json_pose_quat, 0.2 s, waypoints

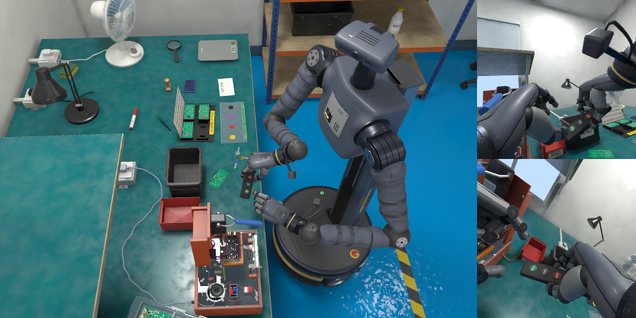R 444 18 220, 38 -5 -92, 87 -33 37, 20, tips 14 23 124, 14 69 125, 6 45 63, -10 43 56, -22 41 51. L 442 119 249, 28 -85 -45, -63 19 -75, 27, tips 15 -18 125, 15 -76 125, 6 -44 74, -10 -41 66, -22 -40 60. Base. Camera 758 838 1542, -19 -56 -81, -95 32 0
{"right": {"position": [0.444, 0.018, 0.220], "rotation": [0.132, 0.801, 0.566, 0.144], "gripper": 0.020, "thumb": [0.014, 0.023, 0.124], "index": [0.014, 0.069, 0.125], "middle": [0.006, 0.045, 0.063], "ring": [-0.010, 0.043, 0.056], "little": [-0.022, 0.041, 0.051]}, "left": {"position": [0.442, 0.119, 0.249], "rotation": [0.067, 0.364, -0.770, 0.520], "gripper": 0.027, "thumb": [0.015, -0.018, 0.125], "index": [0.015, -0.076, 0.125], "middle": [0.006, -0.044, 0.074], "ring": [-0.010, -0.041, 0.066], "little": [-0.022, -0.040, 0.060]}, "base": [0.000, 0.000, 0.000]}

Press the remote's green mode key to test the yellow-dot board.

{"right": {"position": [0.444, 0.018, 0.219], "gripper": 0.004, "thumb": [0.017, 0.047, 0.117], "index": [0.019, 0.043, 0.117], "ring": [-0.010, 0.042, 0.056]}, "left": {"position": [0.482, 0.070, 0.235], "rotation": [0.069, 0.392, -0.772, 0.495], "gripper": 0.026, "thumb": [0.015, -0.017, 0.125], "index": [0.015, -0.075, 0.125]}, "base": [0.000, 0.000, 0.001]}
